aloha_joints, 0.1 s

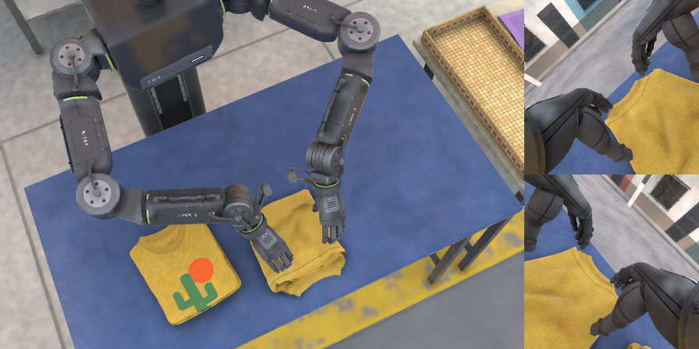R joints 73 22 -86 85 50 -61 59, 590 -1 874, -9 9 -99, 97 23 -6, 70, tips 12 -3 105, 18 80 105, 3 80 106, -10 81 102, -24 81 89. L joints 84 39 -103 92 61 -46 55, 592 124 874, -8 -9 -99, -97 24 6, 71, tips 12 3 104, 17 -81 105, 4 -81 105, -10 -81 102, -23 -79 90. Torso joints 710. Base. Camera 1015 -227 2268, -40 19 -90, 51 86 -4
[1.475, 0.685, -1.797, 1.604, 1.059, -0.805, 0.958, 0.88, 0.012, 0.003, 0.104, 0.017, -0.081, 0.105, 0.004, -0.081, 0.105, -0.010, -0.081, 0.102, -0.023, -0.079, 0.090, 1.271, 0.378, -1.505, 1.477, 0.865, -1.073, 1.031, 0.87, 0.012, -0.003, 0.105, 0.018, 0.080, 0.105, 0.003, 0.080, 0.106, -0.010, 0.081, 0.102, -0.024, 0.081, 0.089, 0.710, 0.000, 0.000, 0.000]

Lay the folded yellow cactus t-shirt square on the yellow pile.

[1.459, 0.606, -1.773, 1.424, 1.210, -0.765, 0.797, 0.88, 0.012, 0.002, 0.105, 0.017, -0.081, 0.105, 0.004, -0.080, 0.105, -0.011, -0.081, 0.102, -0.023, -0.081, 0.089, 1.273, 0.311, -1.476, 1.291, 0.961, -1.007, 0.894, 0.87, 0.013, -0.002, 0.105, 0.018, 0.080, 0.105, 0.003, 0.080, 0.105, -0.010, 0.080, 0.102, -0.023, 0.081, 0.089, 0.710, 0.000, 0.000, 0.000]
